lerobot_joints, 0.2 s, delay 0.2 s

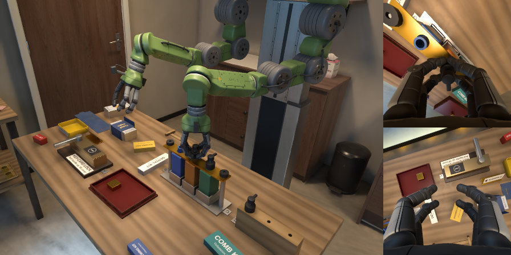R joints 8 -15 88 37 31 -99 127, 620 -274 1061, 46 -6 -88, -24 -97 -6, 37, tips 18 -26 146, 18 26 146, -18 26 146, -18 -26 146. L joints -16 5 69 28 45 -127 15, 555 59 981, 0 0 -100, -69 72 0, 0, tips 20 7 145, 18 -9 145, -18 -8 145, -18 11 145. Torso joints 801. Base. Camera 1130 599 1496, -63 -62 -47, -71 71 3
{"right_j1.pos": 8.2, "right_j2.pos": -15.4, "right_j3.pos": 88.5, "right_j4.pos": 37.5, "right_j5.pos": 30.7, "right_j6.pos": -99.2, "right_j7.pos": 126.8, "right_grip.pos": 29, "right_thumb_x.pos": 18.0, "right_thumb_y.pos": -26.4, "right_thumb_z.pos": 146.5, "right_index_x.pos": 18.4, "right_index_y.pos": 26.4, "right_index_z.pos": 146.5, "right_middle_x.pos": -18.4, "right_middle_y.pos": 25.8, "right_middle_z.pos": 146.2, "right_ring_x.pos": -18.4, "right_ring_y.pos": -25.6, "right_ring_z.pos": 146.0, "left_j1.pos": -16.3, "left_j2.pos": 4.7, "left_j3.pos": 68.8, "left_j4.pos": 28.4, "left_j5.pos": 45.1, "left_j6.pos": -127.1, "left_j7.pos": 15.1, "left_grip.pos": 0, "left_thumb_x.pos": 20.1, "left_thumb_y.pos": 7.2, "left_thumb_z.pos": 144.6, "left_index_x.pos": 18.4, "left_index_y.pos": -9.0, "left_index_z.pos": 145.1, "left_middle_x.pos": -18.4, "left_middle_y.pos": -8.1, "left_middle_z.pos": 144.9, "left_ring_x.pos": -18.4, "left_ring_y.pos": 10.6, "left_ring_z.pos": 145.5, "t1.pos": 801.1, "forward.pos": 0.0, "left.pos": 0.0, "turn_left.pos": 0.0}

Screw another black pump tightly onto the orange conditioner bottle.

{"right_j1.pos": 8.1, "right_j2.pos": -15.4, "right_j3.pos": 88.5, "right_j4.pos": 37.5, "right_j5.pos": 30.7, "right_j6.pos": -99.2, "right_j7.pos": 126.9, "right_grip.pos": 30, "right_thumb_x.pos": 18.0, "right_thumb_y.pos": -26.5, "right_thumb_z.pos": 146.4, "right_index_x.pos": 18.4, "right_index_y.pos": 26.9, "right_index_z.pos": 146.4, "right_middle_x.pos": -18.4, "right_middle_y.pos": 25.9, "right_middle_z.pos": 146.1, "right_ring_x.pos": -18.4, "right_ring_y.pos": -25.6, "right_ring_z.pos": 146.0, "left_j1.pos": -16.3, "left_j2.pos": 5.9, "left_j3.pos": 62.8, "left_j4.pos": 35.8, "left_j5.pos": 48.1, "left_j6.pos": -131.6, "left_j7.pos": -33.2, "left_grip.pos": 0, "left_thumb_x.pos": 18.4, "left_thumb_y.pos": -1.4, "left_thumb_z.pos": 140.4, "left_index_x.pos": 18.4, "left_index_y.pos": 7.5, "left_index_z.pos": 137.3, "left_middle_x.pos": -18.4, "left_middle_y.pos": 7.3, "left_middle_z.pos": 137.5, "left_ring_x.pos": -18.4, "left_ring_y.pos": -6.6, "left_ring_z.pos": 137.8, "t1.pos": 801.1, "forward.pos": 0.0, "left.pos": 0.0, "turn_left.pos": 0.0}
